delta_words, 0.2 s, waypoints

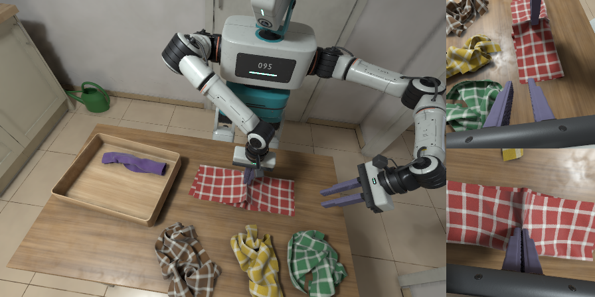R 133 729 399, 0 100 0, -99 0 17, 2. L 359 639 292, -57 82 9, 16 0 99, 29. Base. Camera 800, 5 80 59, 100 -6 0

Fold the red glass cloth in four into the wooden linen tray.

R up 2 tipaway 0 close 2 L right 0 B500500500
